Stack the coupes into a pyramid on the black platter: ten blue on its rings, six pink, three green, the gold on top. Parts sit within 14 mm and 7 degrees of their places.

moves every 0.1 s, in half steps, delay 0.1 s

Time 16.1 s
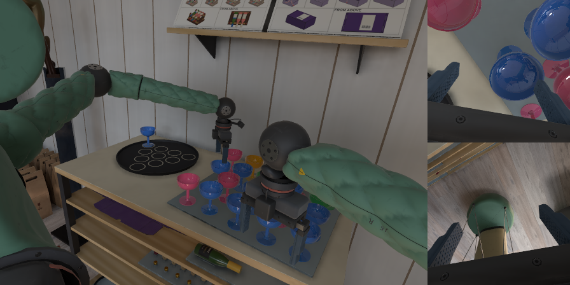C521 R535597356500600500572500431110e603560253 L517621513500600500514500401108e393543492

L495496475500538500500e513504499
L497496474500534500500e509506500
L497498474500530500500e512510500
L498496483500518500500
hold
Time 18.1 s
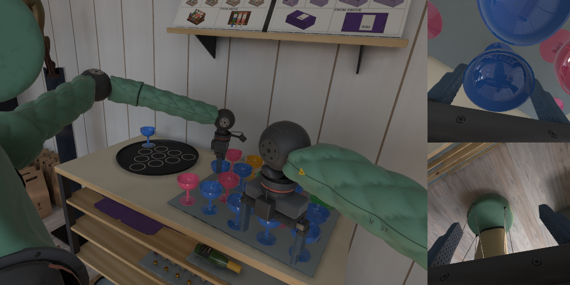C521 R535597356500600500572500431110e603560253 L517631506500600500482500402088e393546493

L497488499
L493478504
L484470509500498500500
L465466524500492500500
L446468539500488500500e464498501
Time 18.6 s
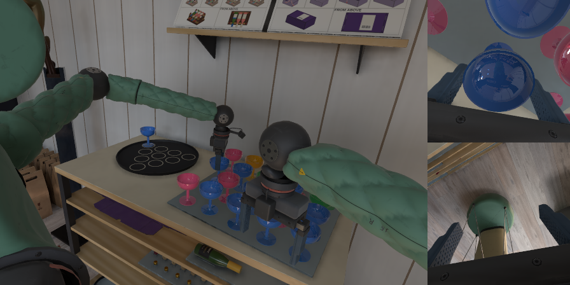C521 R535597356500600500572500431110e603560253 L513626508500600500484500401088e389545493

L428474556500484500500e453496501
L417482562500480500500e448502501
L413490566500476500500e444512501
L413494566500474500500e445514500
L413498566500472500500e449514498
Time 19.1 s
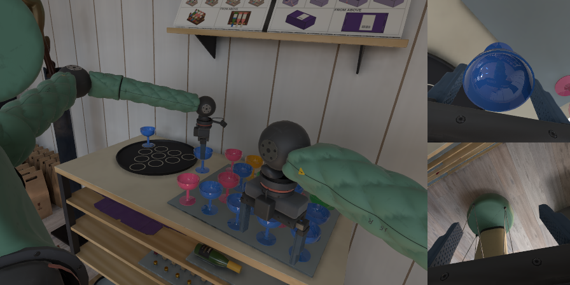C521 R534597356500600500572500430110e603560253 L490623526500600500506500400088e371545493

L413498566500470500500e451514498
L414500563500470500500e455516497
L414500563501470502500e459512495
L415502565501470502500e463514495
L415498565500468500500e465510494
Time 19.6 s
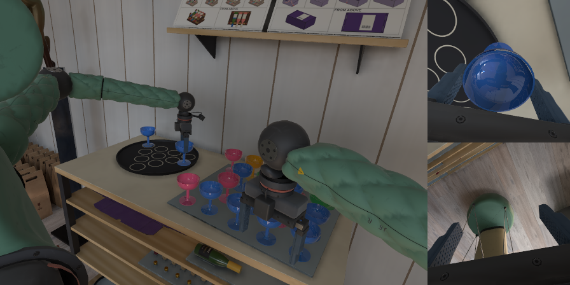C521 R534597356500600500572500431110e603560253 L469624542500600500530500405088e354548491

L416498562500468500500
L416498562501470502500
L414500563501470502500
L418500563503470501500e479510495
L415500565502470499500e482508496
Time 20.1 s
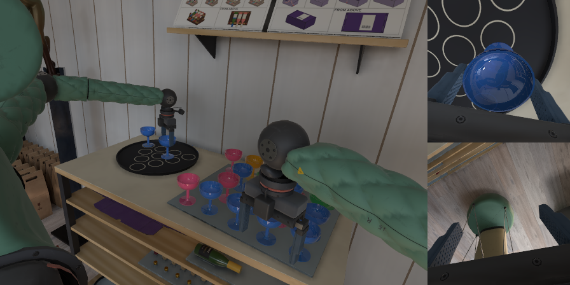C521 R534597357500600500572500431110e603560253 L445625561500600500558500419088e343551488

L416498562500472500500e490508499
L414500563500474500500e489510497
L416498562503476501500e496508500
L417498562501478502500e501512502
L425498555501482502500e506510503
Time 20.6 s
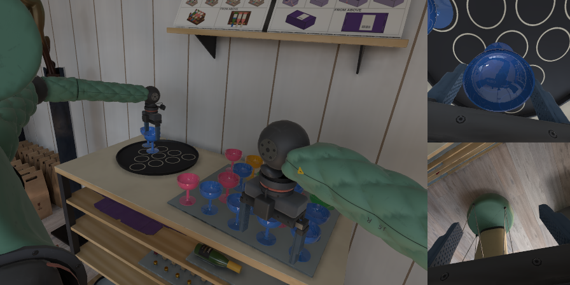C521 R534597357500600500572500431110e603560252 L424625577500600500574500432088e336553486

L444498543501488502500e511508503
L464496527502492499500e515504506
L481496511
hold
hold
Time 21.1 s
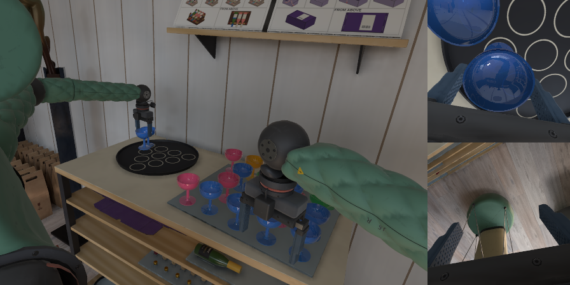C521 R534597357500600500572500431110e603560252 L415626584500600500578500438088e335554486

hold
hold
hold
L501494497
L503494496
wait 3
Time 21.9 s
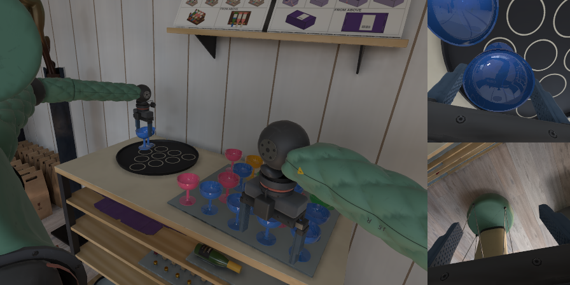C521 R534597357500600500572500431110e603560252 L416626584500600500578500438088e335554486

L499506498
L500516500
L500520500
L500518500
L501514497
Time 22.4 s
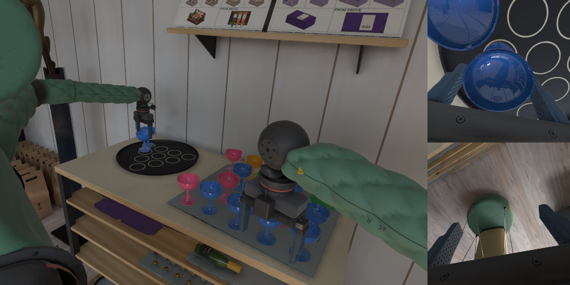C521 R534597357500600500572500431110e603560252 L416631584500600500578500438088e336555486

L500506496
hold
hold
hold
L501498497498500501520
hold
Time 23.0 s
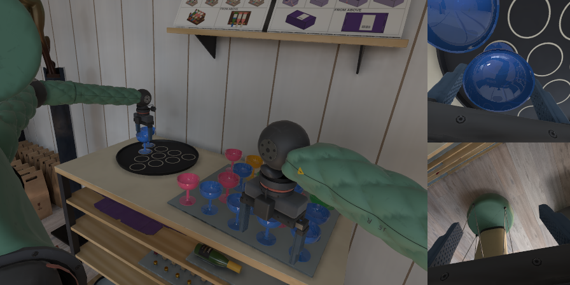C521 R534597357500600500572500431110e603560252 L416632584500600500578500438088e336556487

hold
L500498496
hold
hold
L500490496
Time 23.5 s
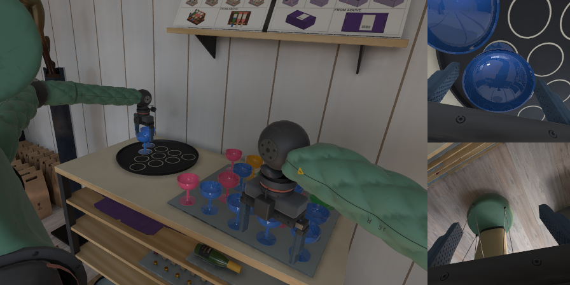C521 R534597357500600500572500431110e603560252 L416632584500600500578500437108e336556487

L500472496
L502450495
L512428489e517474502
L529422477500502500500
L556440460500506500500
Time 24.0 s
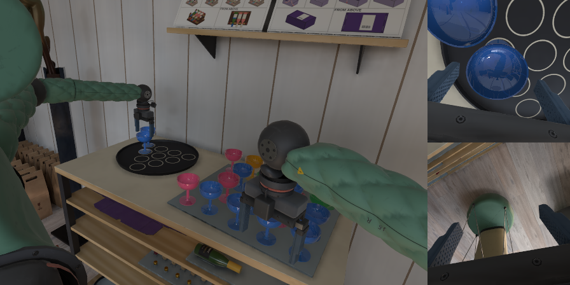C521 R534597357500600500572500431110e603560252 L418621583500600500578500437108e336551486

L577472444501508502500
L589492437501508502500e543490513
L594500434500510500500e549488514
L591502434499510498500e548490512
L590500432499510498500e553492514
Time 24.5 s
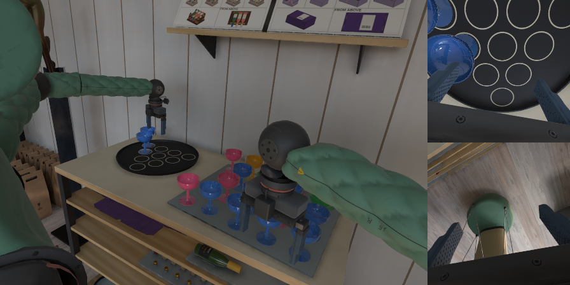C521 R534597357500600500572500431110e603560253 L439617569500600500573500432108e342548488

L592500431500512500500e562496516
L595498432500514500500e566494516
L594500434500512500500e570490514
L592500435500512500500e571492513
L590500435500514500500e573496512
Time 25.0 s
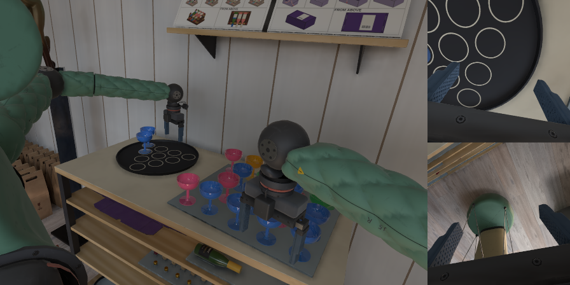C521 R534597357500600500572500431110e603560253 L464618552499600500565501424108e355545491

L590500435499514498500e575496511
L590502435499514498500e578494509
L593500433500514500500e587496509
L590500435500512500500e586500507
L591500434500512500500e589496504
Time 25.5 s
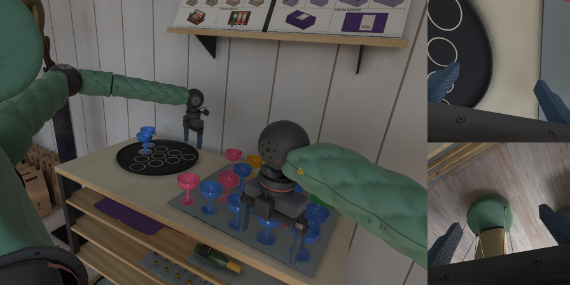C521 R534597357500600500572500431110e603560253 L491619534499600500554500416108e372543493

L593500433500514500500e592498502
L591502434500514500500e596502500
L591502434499512498500e597504497
L591500436499510498500e597506494
L591498436500510500500e600506491
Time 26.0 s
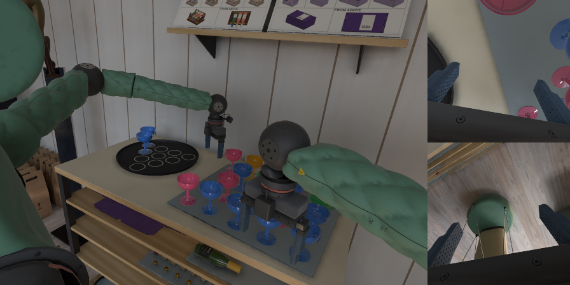C521 R535597356500600500572500431110e603560253 L516620517499600500544500410108e393542492

L588500436500510500500e601506488
L584502438502510499500e597510485
L578502443502508499500e592512484
L560500455e574512484
L540498469499504498500e555510488
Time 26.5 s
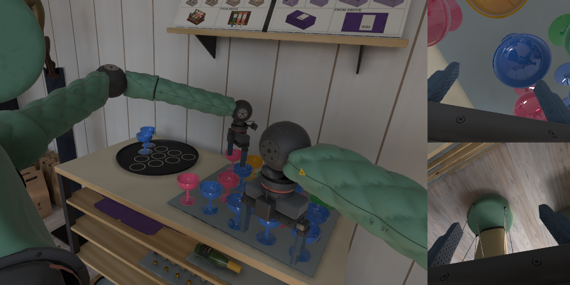C521 R535597356500600500572500431110e603560253 L536621503499600500538501407108e413541489

L517498486
L503496496
hold
hold
hold
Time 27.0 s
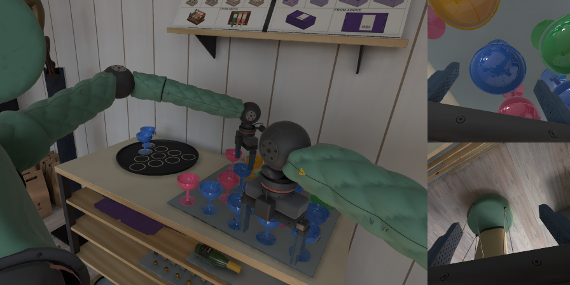C521 R535597356500600500572500431110e603560253 L540621501500600500536500407108e416541488

hold
L496498500
L494498501
hold
hold
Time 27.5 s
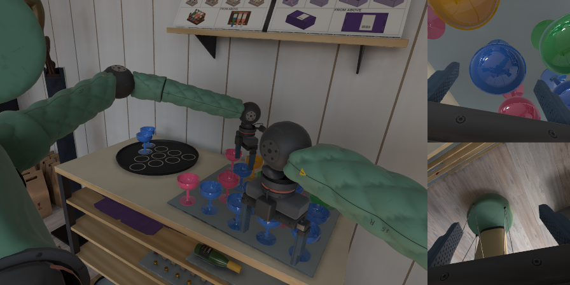C521 R535597356500600500572500430110e603560253 L540622501500600500536500407108e415541488

hold
L496510500500500500496
L496524500
L496536502
L498538501500500500496
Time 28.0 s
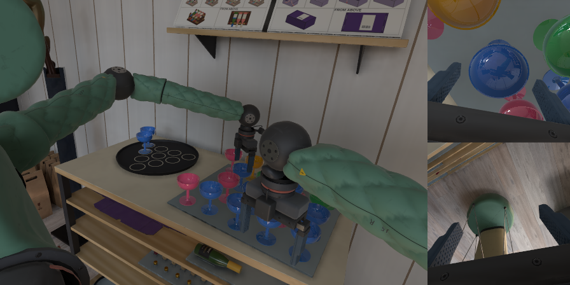C521 R535597356500600500572500431110e603560253 L540626501500600500536500407104e416544489

L497530499
L497518499500500500496
hold
L496498500499500498496
hold
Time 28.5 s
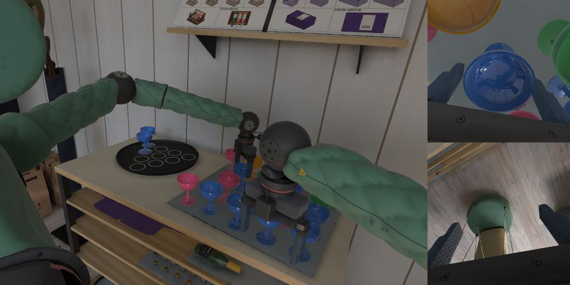C521 R535597356500600500572500431110e603560253 L540631501500600500536500407092e416547489

L497498499500500500496
hold
L497496499500500500496
L497494499
L496488500500500500496
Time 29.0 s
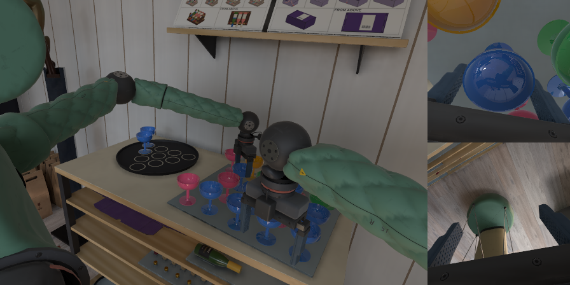C521 R535597356500600500572500431110e603560253 L540631501500600500536500407088e416547489

L492476502e511494496
L488464507e505492497
L472456524e489494501
L452454545e469494506
L434464562499502498500e453498510
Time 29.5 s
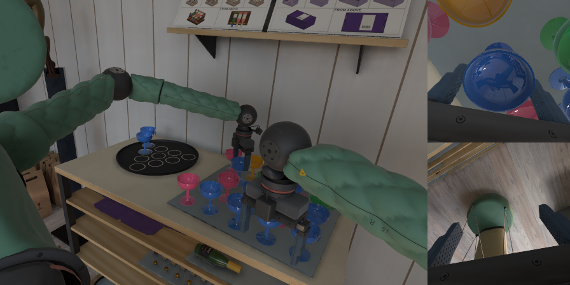C521 R535597356500600500572500431110e603560253 L533622507500600500536500407088e410542490

L422476570e451504511
L416486576500502500500e447512511
L416492576501502502500e450514509
L418500575501504502500e455520509
L417502578e454518507
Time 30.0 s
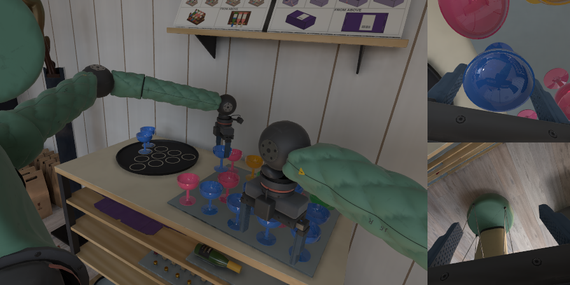C521 R535597356500600500572500430110e603560253 L512620527500600500533500406088e392543493

L420502574500504500500e460518506
L418502575e459520504
L417504573500504500500e463522504
L418504575e470520503
L420502574502504499500e474516503
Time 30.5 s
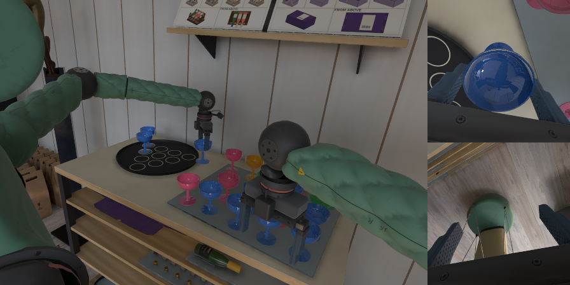C521 R534597356500600500572500431110e603560253 L492621545500600499531499405088e377546493

L420502574e476516502
L419500572501504502500e480520502
L418502575501504502500e485522502
L420502574e489518501
L422502573500504500500e493514499
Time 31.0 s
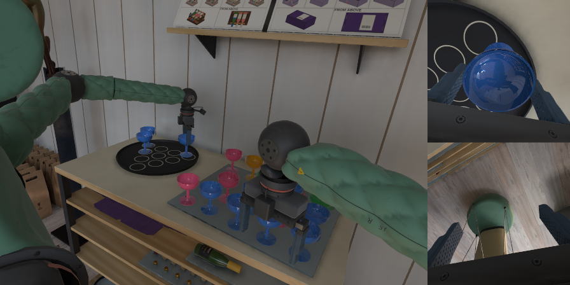C521 R534597357500600500572500431110e603560253 L468623567500600500527500404088e367550493

L418502575e498516501
L419502572e504518503
L422502570503502501500e509520504
L421502571503504501500e514518504
L423502568
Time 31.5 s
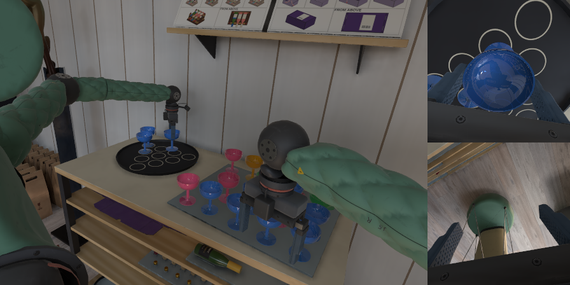C521 R534597357500600500572500431110e603560253 L449625586500600500525500403088e362553493

L431500561500502500500
L446498548
L465498531
L483496514
hold
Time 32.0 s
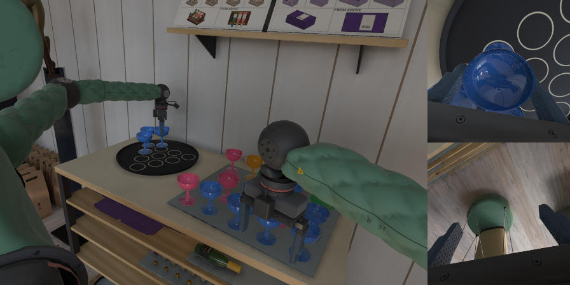C521 R534597357500600500572500431110e603560252 L436626597500600499524499403088e363556493

hold
L500494496
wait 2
L502494495
L503494494
hold
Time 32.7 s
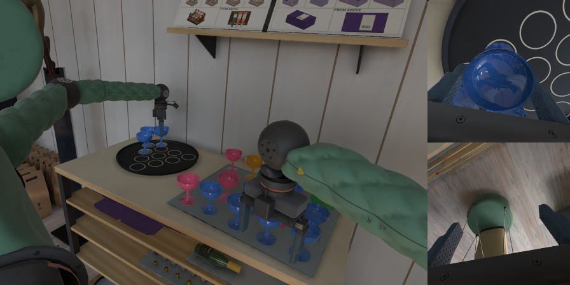C521 R534597357500600500572500431110e603560252 L436626597500600500524500403088e363556493

hold
hold
L498504496
L495516496502502499500e521512505
L495520496e521512505
L497518495e523514505
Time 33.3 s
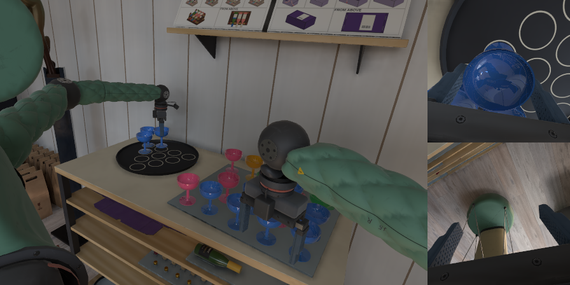C521 R534597357500600500572500431110e603560252 L436629597500600500523500403088e362557493

L500512496
L500506496
hold
L500496496
hold
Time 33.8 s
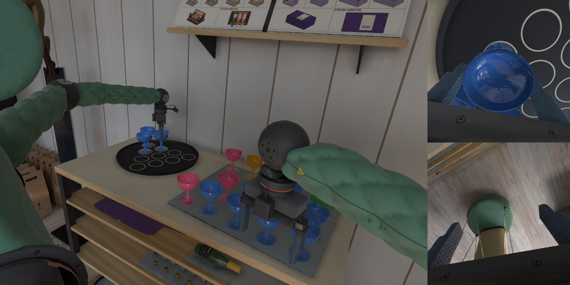C521 R534597357500600500572500431110e603560252 L436632597500600500523500403088e362558493

hold
L499498498500500500520
hold
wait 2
L500494496
hold
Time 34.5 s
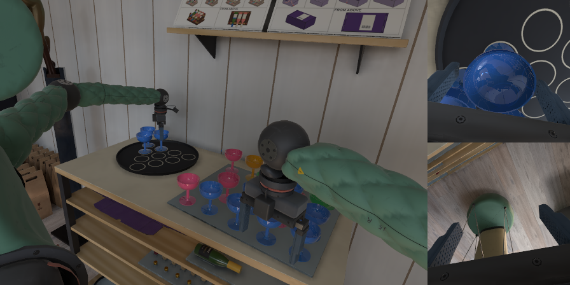C521 R534597357500600500572500431110e603560253 L436632597500600500523500403108e362558494

L500480496
L500460496
L505436488
L511422471e509472500
L523430446e495468496
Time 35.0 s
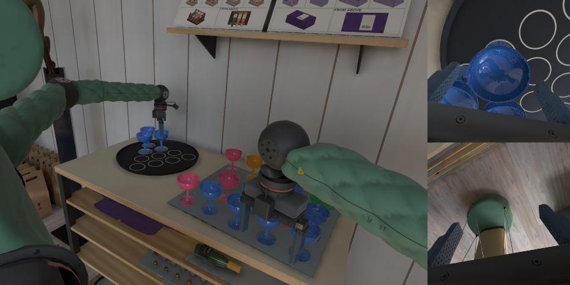C521 R534597357500600500572500431110e603560252 L437623596500600500523500403108e360553493

L537456418
L546486401
L551500394498498501500e489494497
L552502391
L553500393
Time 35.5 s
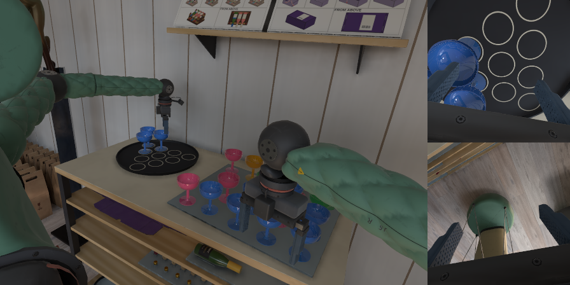C521 R534597357500600500572500430110e603560253 L448616573500600501524501403108e351549490

L552502391
L551500394e510494501
L550500392e515492503
L552500391e521494505
L552504391500498500500e526498506
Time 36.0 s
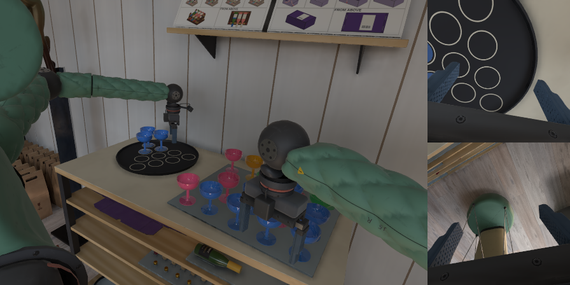C521 R534597357500600500572500431110e603560253 L462617546500600501524501403108e348547489

L552502396e531494506
L553502393e538490507
L552502391497500499500e541492507
L549500395e543494508
L551500394e550494509
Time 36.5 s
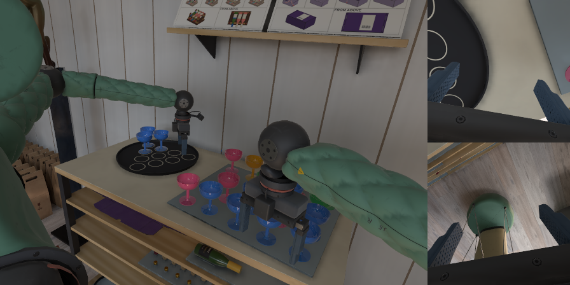C521 R534597357500600500572500431110e603560253 L476619519500600500525500403108e354545490

L551500394500498500500e555492509
L552502391e559492508
L550502392e566490507
L551502394e567488506
L551500394e574490505
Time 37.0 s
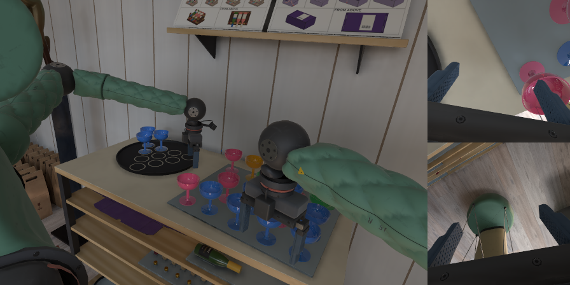C521 R534597356500600500572500431110e603560253 L490620491499600501526501403108e367541492

L549500395499498498500e577490503
L549500395e581492501
L548500400e584494499
L539502417498500501500e572496499
L528500439e556498499
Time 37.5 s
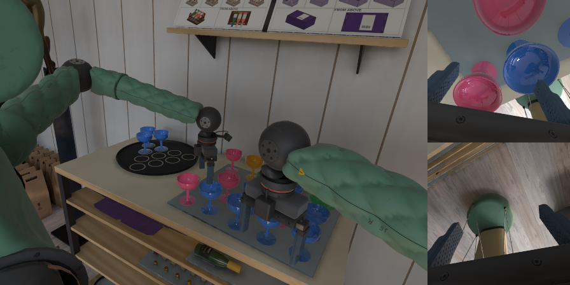C521 R535597356500600500572500431110e603560253 L503621465500600501526501404108e384538492

L515500464e538502499
L505498484
hold
hold
hold
